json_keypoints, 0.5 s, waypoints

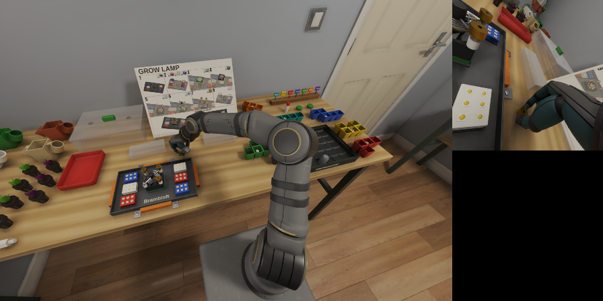R 522 201 14, 1 0 -100, 63 77 0, 4, tips 13 27 104, 13 52 105, 5 37 56. Base. Camera 16 138 548, 65 -18 -74, -26 -96 0
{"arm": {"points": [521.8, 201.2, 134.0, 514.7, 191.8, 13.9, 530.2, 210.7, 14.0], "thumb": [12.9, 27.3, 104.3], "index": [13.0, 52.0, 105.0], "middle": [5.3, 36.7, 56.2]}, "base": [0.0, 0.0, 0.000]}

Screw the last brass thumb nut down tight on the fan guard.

{"arm": {"points": [515.7, 205.8, 198.6, 510.0, 198.0, 78.6, 522.7, 213.5, 78.7], "thumb": [13.9, 36.9, 101.7], "index": [14.3, 42.2, 102.0], "middle": [5.3, 36.7, 53.7]}, "base": [0.0, 0.1, 0.000]}
